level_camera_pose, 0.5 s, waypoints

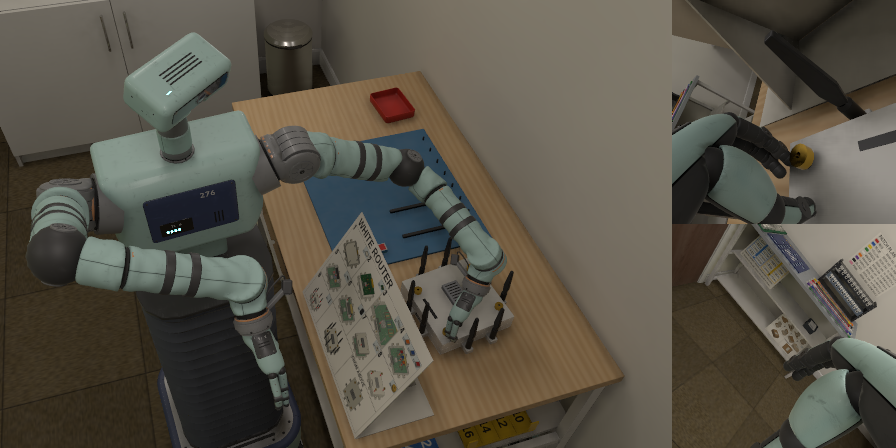R -85 1057 575, 0 100 0, 38 0 -93, 81, tips 13 -10 103, 18 89 104, 3 90 105. L 322 1339 868, 6 100 -5, 55 1 84, 30, tips 13 -19 105, 18 -63 106, 4 -60 106. Base. Camera 1405, 2 74 67, 100 -2 0
R479764394500600500538500407081t500500500i500500500m500500500 L581835467506600495555501584030t500500500i500500500m500500500 B500500500

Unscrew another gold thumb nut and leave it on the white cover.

L573835463506600495555500584029t499500500i500504500m500501499
